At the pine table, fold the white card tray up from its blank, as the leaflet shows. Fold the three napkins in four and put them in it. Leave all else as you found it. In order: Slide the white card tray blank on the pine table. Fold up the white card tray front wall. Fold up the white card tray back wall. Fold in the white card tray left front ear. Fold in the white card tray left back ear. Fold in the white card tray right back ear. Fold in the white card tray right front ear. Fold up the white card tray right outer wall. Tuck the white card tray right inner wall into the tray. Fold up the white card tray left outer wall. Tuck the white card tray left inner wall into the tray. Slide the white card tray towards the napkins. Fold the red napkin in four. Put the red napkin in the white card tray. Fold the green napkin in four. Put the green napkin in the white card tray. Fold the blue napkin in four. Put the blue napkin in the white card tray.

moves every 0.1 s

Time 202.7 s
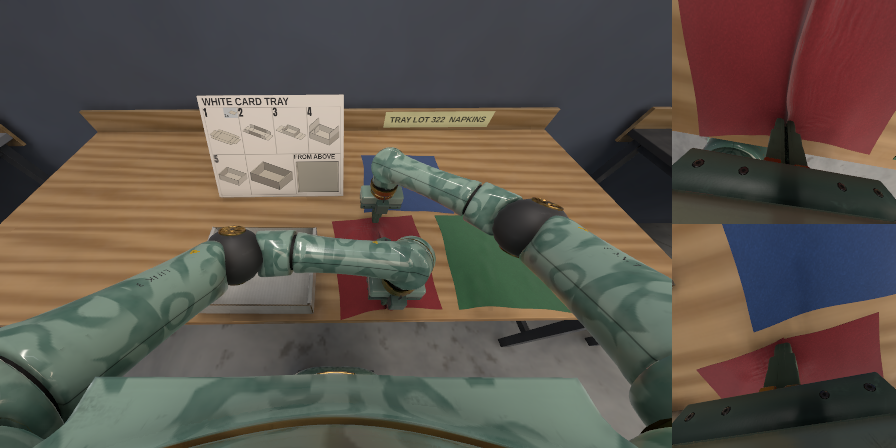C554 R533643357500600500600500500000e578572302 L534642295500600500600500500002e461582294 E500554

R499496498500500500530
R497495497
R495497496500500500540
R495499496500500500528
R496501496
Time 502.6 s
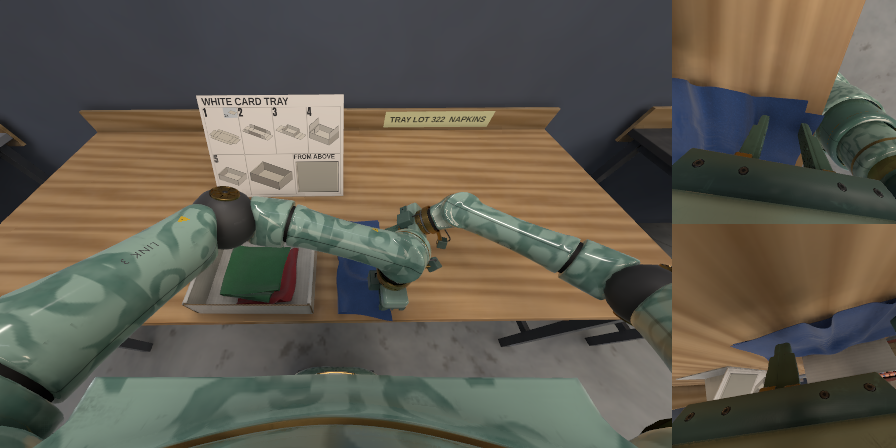C554 R532639337430571510486500401000e613578276 L531640296500600500500500400038e461568302 E500554

R498510499 L501509497
R500505500 L500505499500500500496
R500503499 L500503500
R500502500 L500501500500500500496
hold
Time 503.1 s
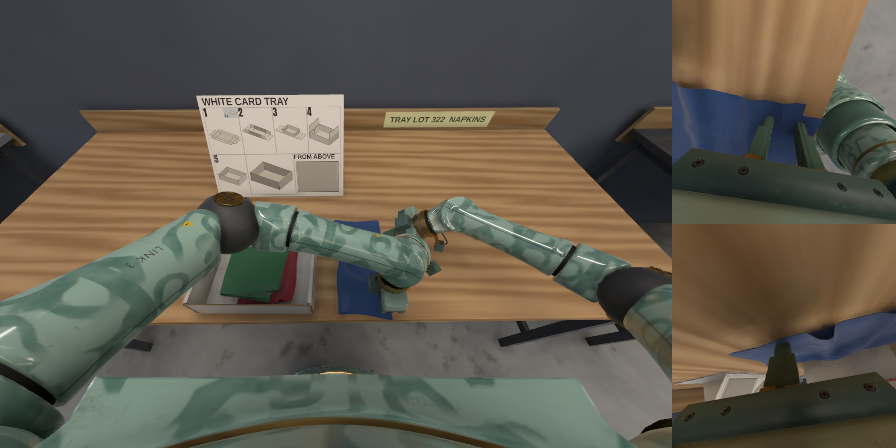C554 R531642337430571510486500401000e612580276 L532642296500600500500500400030e462569302 E500554

L499501500500500500496
hold
L500501500500500500496
hold
R501501500 L500501500500500500504
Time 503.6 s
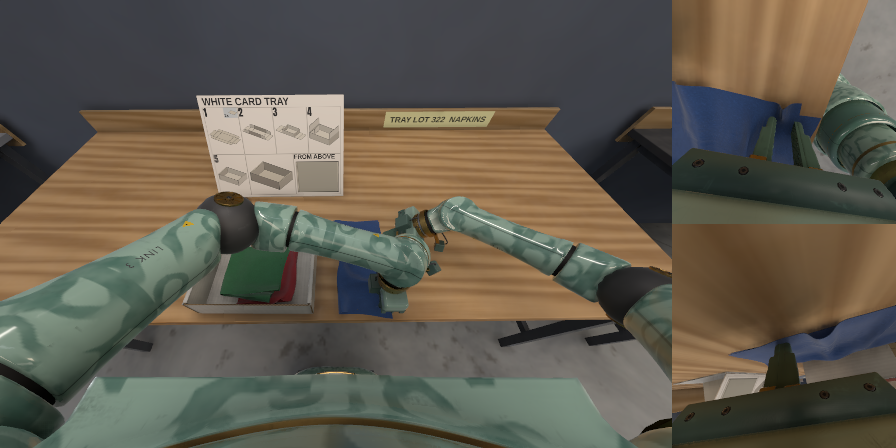C554 R532642337430571510486500401000e612580276 L532642296500600501500501400025e462569302 E500554

R501502500 L499501499500500500507
L498501496
L497501493499500500503
L497501492
L497501491500500500500
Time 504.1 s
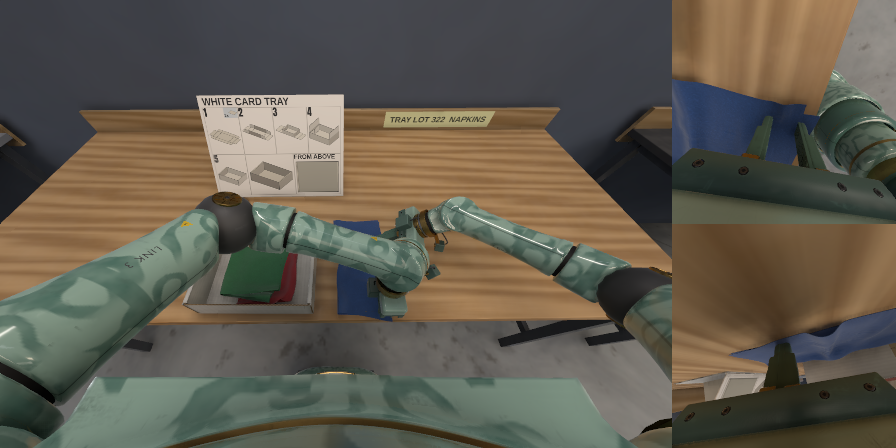C554 R532642337430570510486500401000e612580276 L531642293500600500500500400032e461570302 E500554

L497501491
L497501491
L497501492
L497501492
hold
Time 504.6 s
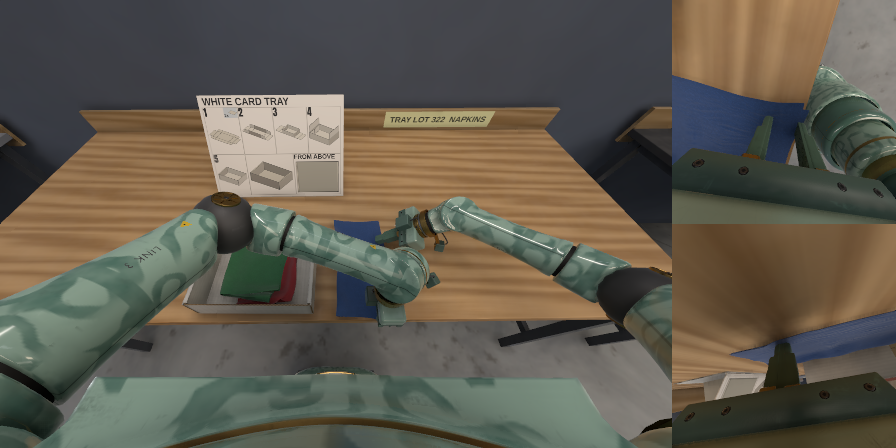C554 R532642337430570510486500401000e612580276 L530642289500600501500501400032e460570302 E500554

hold
hold
R503492499 L498488500
R507482499 L495478504
R510479496500499502500 L489481514
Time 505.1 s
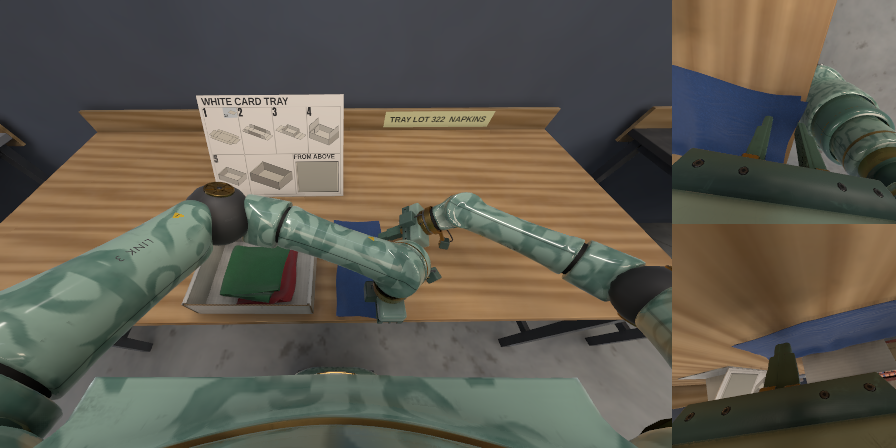C554 R533638337430571510486500401000e614578276 L529637290500600500500500400032e459566303 E500554

R514483492500498504500 L482489522
R519489489501497506500 L477495528
R522493485501496508500 L475498531
R524495483501495509500 L474499532
R524496483501495509500 L474499532500500500497
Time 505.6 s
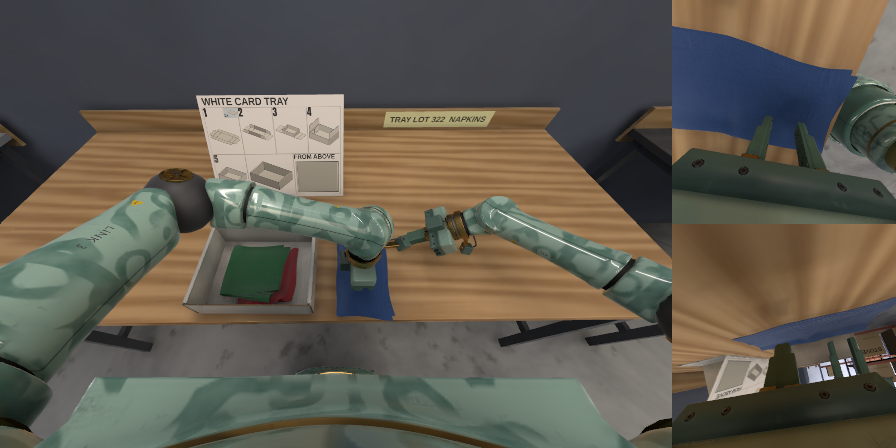C554 R546632329420560506493500400000e622575267 L515634307500600500500500400032e445563307 E500554

R524496483501496509500 L475500530
R523496484500496509500 L477503528
R521496485500496508500 L481510523
R519497487501496507500 L485517518
R512498492 L492516510
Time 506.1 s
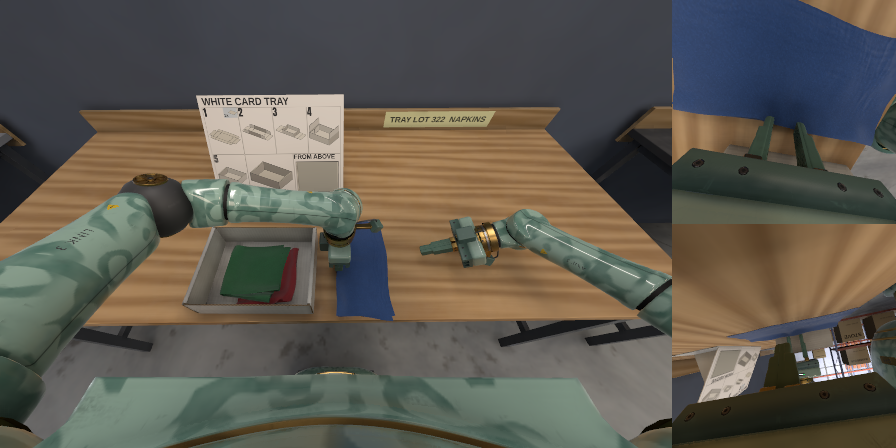C554 R557630322412548501499500400000e627574258 L505638319500600500500500400029e436565306 E500554

R503499497500499502500 L498511503
L500507499
L500505499
hold
hold
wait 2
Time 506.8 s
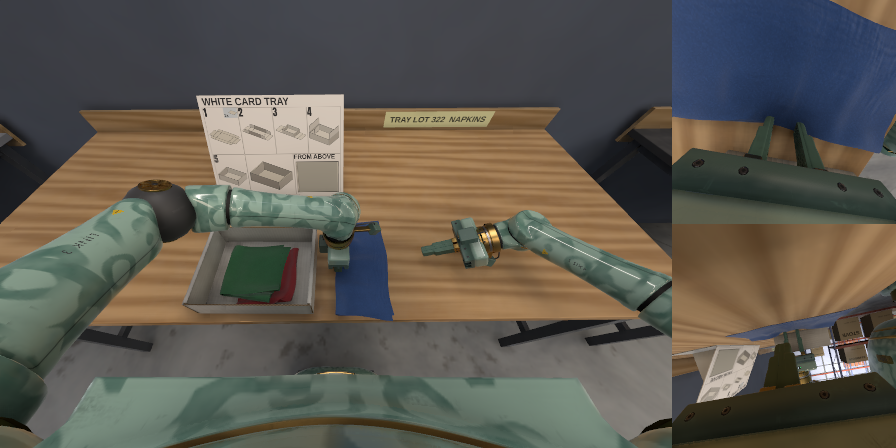C554 R557630321411547500500500400000e627575258 L505642320500600500500500400029e436567305 E500554

L500495499500500500509
L502488500500499500518
L505486500
L508488499500500500509
L512492500
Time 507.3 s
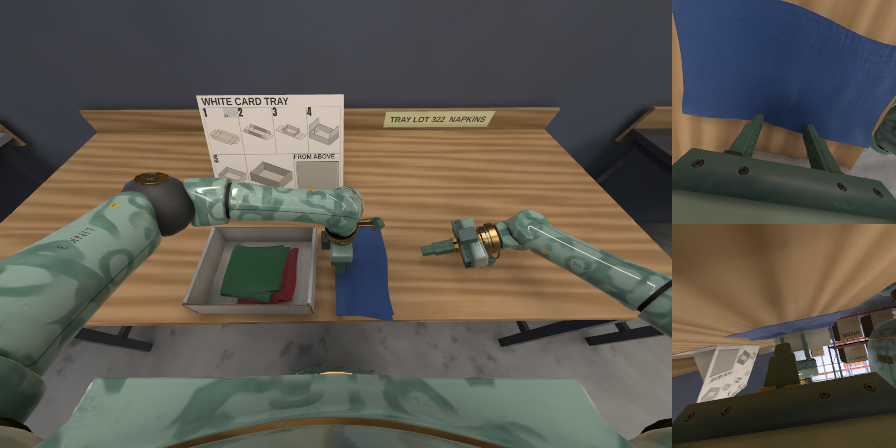C554 R557630321411547500500500400000e627575258 L506637320500600500501500400056e437564306 E500554

L515495501500500500509
L517497501
L518498500500500500505
L515502500
L512506500
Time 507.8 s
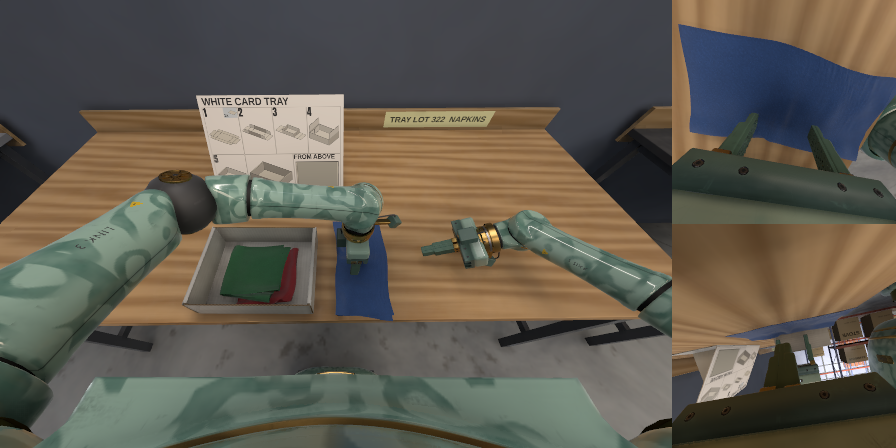C554 R557630321411547500500500400000e627575258 L515636321500600500501500400070e446564306 E500554

L508510500
L505511500
L502510499
L500507499
L500504500
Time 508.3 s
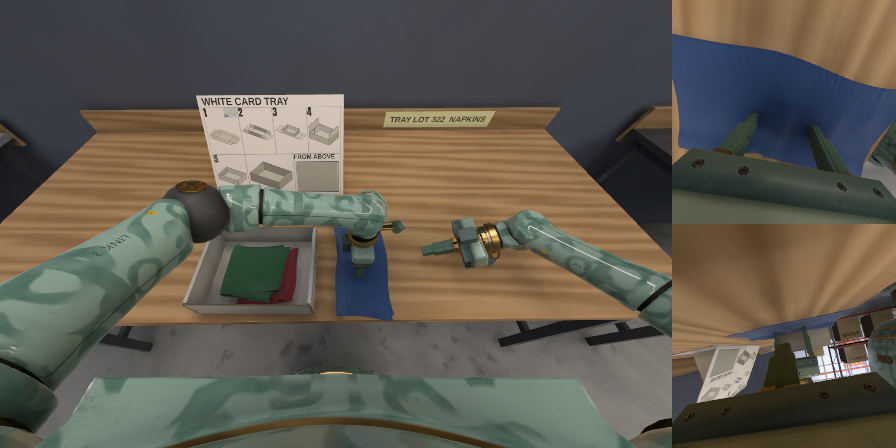C554 R557630321411547500500500400000e627575258 L518641320500600500501500400070e449567305 E500554

L500503500
L500502499
hold
hold
L500501498500500500497
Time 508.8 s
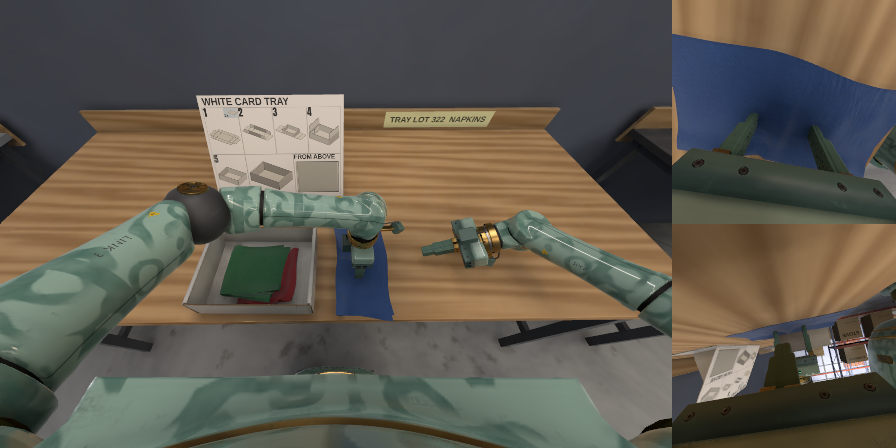C554 R557630321411547500500500400000e627575258 L518642321500600501501501400070e450568305 E500554

L500501497500500500496
L499501497499500500497
L499501496
L499501496500500500497
L499501496
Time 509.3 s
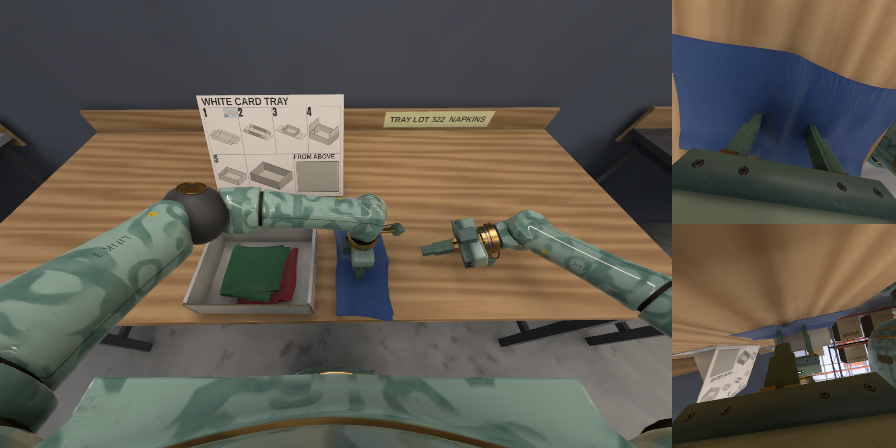C554 R557630321411547500500500400000e627575258 L518642319501600501501501400061e449568305 E500554

L500501496500500500497
L500501496
L499501496499500501497
L499501496
L500501496500500500497
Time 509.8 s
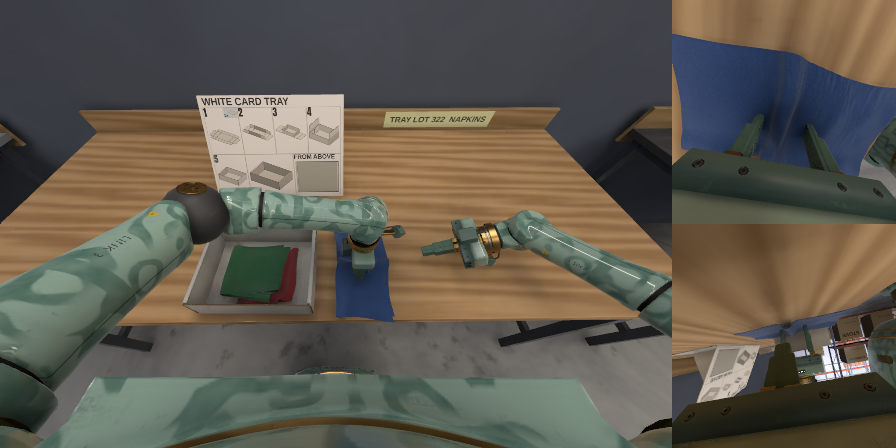C554 R557630321411547500500500400000e627575258 L518642318500600500501500400052e449568305 E500554

L500501496
L499501498500500500497
hold
L499501499499500500497
hold
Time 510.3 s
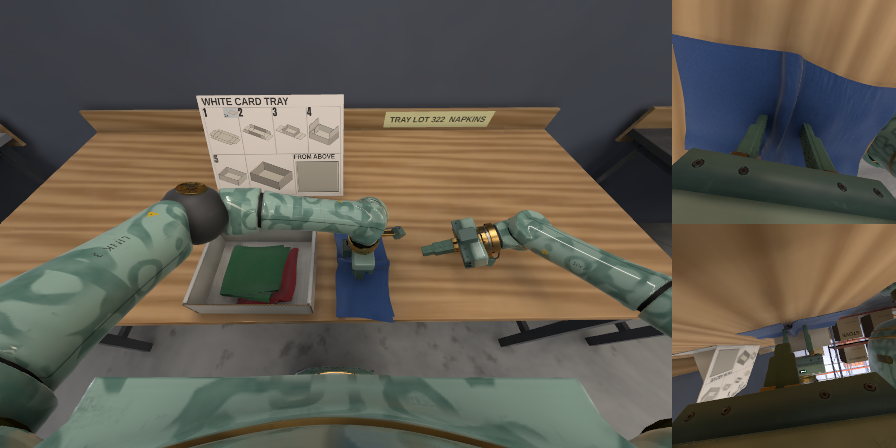C554 R557630321411547500500500400000e627575258 L518642317500600500501500400047e449568305 E500554

L499501499500500500497
hold
L499501499500500500497
hold
L500501499500500501497
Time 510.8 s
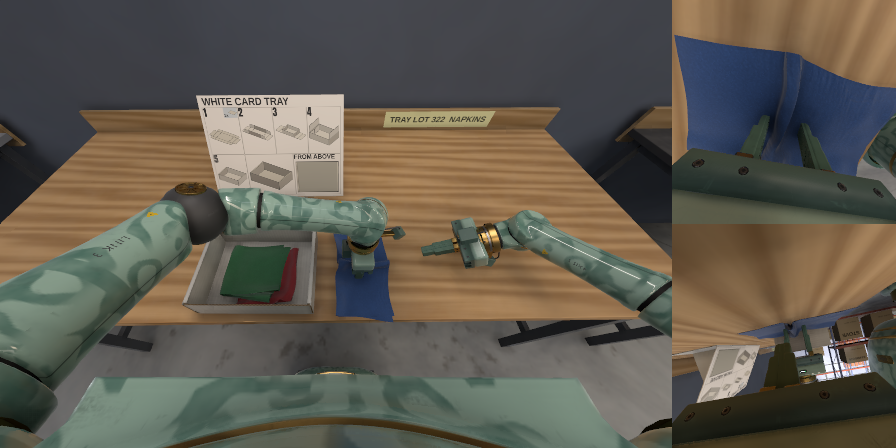C554 R557630321411547500500500400000e627575258 L518642317500600500501500400038e449568305 E500554

L500501498
L499501497500500500497
L499501497
L499501496499500500497
L500501496
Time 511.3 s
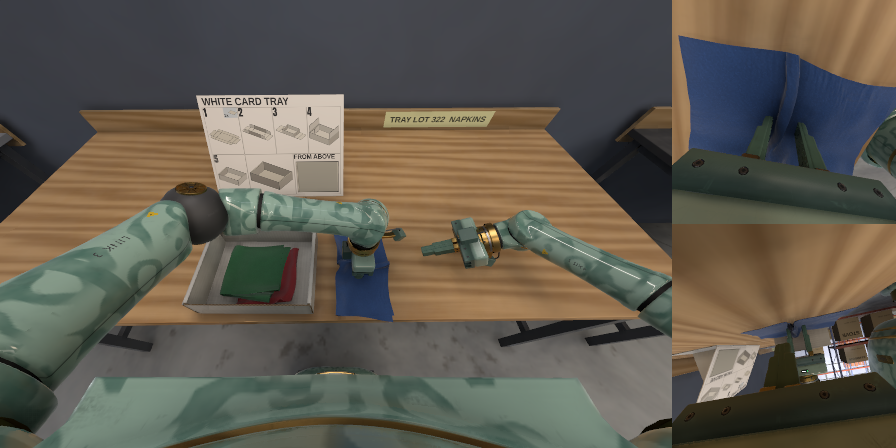C554 R557630321411547500500500400000e627575258 L518642316500600500501500400032e449568305 E500554

L500501496500500500497
L499501496
L499501497500500500497
hold
L500501499499500500497
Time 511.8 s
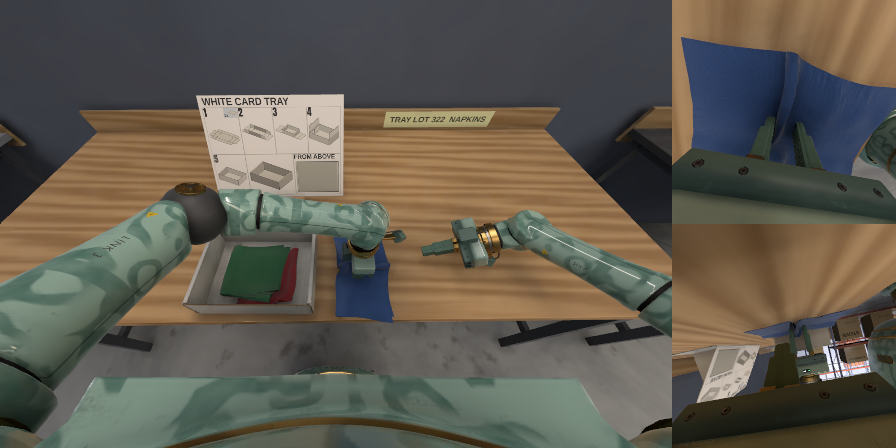C554 R557630321411547500500500400000e627575258 L518642315500600500501500400024e448568305 E500554

hold
L499501499500500500497
hold
hold
L500500500
L500499500500499500496
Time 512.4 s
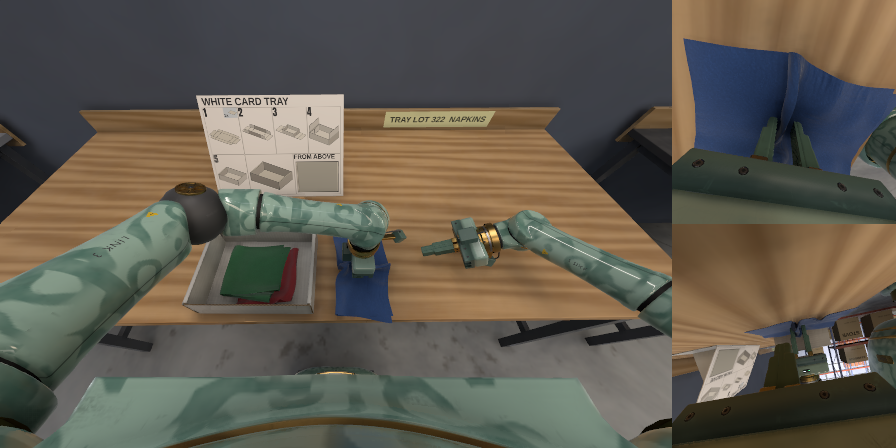C554 R557630321411547500500500400000e627575258 L518642315500600500501500400021e448568305 E500554

L499498500
L499498500500500500496
hold
L500500500500500500497
hold
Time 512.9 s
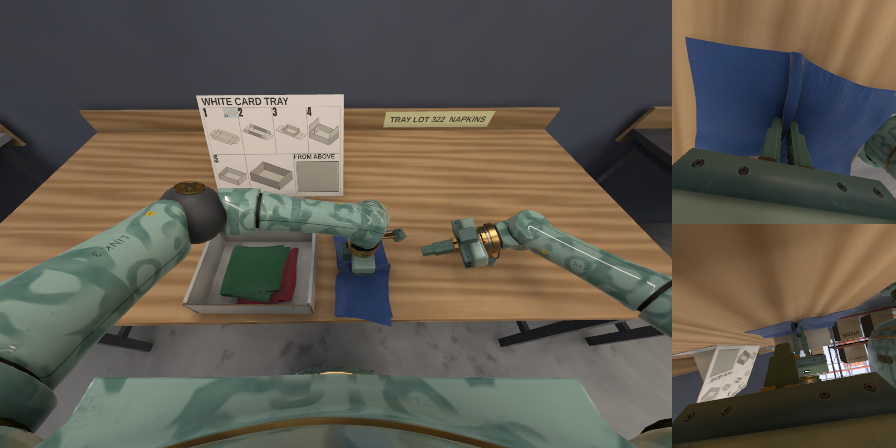C554 R557630321411547500500500400000e627575258 L518641315500600500501500400009e448567305 E500554

hold
L500499499500500500497
hold
L500500500500500500497
hold
